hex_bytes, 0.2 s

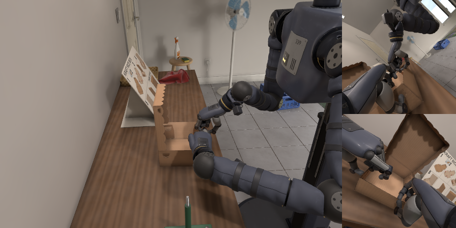R 108 580 838, -11 99 2, -98 -11 13, 0, tips 18 38 106, 20 50 106, 6 45 63, -10 43 56, -22 42 51. L 82 576 741, -10 80 59, -11 58 -81, 29, tips 16 -16 107, 16 -78 107, 6 -43 75, -10 -40 66, -21 -39 60. Base. Camera 636, -2 50 87, 100 5 0

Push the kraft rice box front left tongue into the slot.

801806801800800800FFF8008008008008008008008008008008008008008008008027DB81A800800800B35800800800800800800800800800800800800800800800800800800
